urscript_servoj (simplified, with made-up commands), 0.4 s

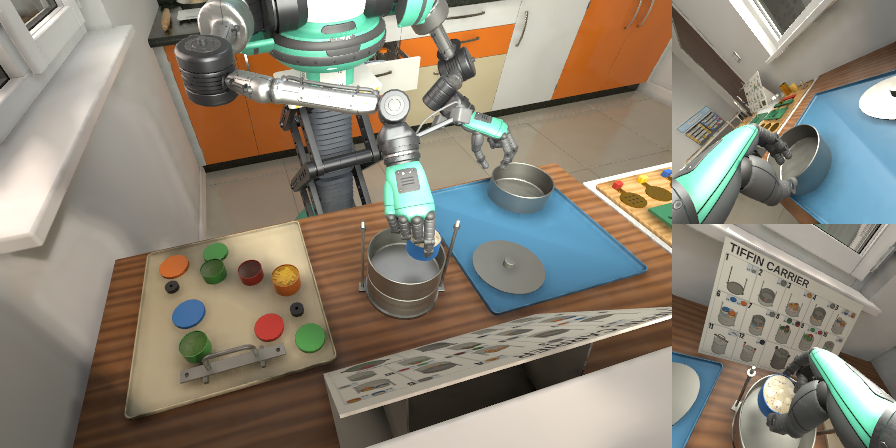R joints 92 26 -94 84 48 -69 92, 635 -52 164, 9 18 -98, 93 -36 2, 35, tips 14 12 125, 15 80 126, 6 44 69, -10 41 61, -22 40 55. L joints 5 39 -29 131 -23 -98 78, 428 279 90, 24 24 -94, -67 -66 -34, 25, tips 15 -27 125, 23 -67 126, 6 -67 125, -10 -40 66, -22 -39 59. Torso joints 254. Base. Camera 987 -325 624, -68 22 -70, 35 94 -5
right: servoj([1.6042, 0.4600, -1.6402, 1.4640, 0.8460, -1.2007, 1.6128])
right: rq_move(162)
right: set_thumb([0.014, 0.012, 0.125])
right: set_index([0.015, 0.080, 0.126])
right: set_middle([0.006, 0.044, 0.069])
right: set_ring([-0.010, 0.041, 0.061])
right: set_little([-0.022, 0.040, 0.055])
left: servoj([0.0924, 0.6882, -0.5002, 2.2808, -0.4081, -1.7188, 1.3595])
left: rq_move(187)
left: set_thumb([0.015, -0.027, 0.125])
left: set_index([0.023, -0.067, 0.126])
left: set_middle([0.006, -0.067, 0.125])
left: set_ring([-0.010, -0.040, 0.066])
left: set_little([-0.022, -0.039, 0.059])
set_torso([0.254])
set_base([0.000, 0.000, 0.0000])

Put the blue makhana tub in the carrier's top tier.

right: servoj([1.5889, 0.4473, -1.6444, 1.4641, 0.8309, -1.1903, 1.6176])
right: rq_move(201)
right: set_thumb([0.015, 0.017, 0.125])
right: set_index([0.015, 0.076, 0.125])
right: set_little([-0.021, 0.040, 0.054])
left: set_index([0.023, -0.068, 0.126])
left: set_little([-0.021, -0.039, 0.059])
set_base([0.000, 0.000, 0.0003])
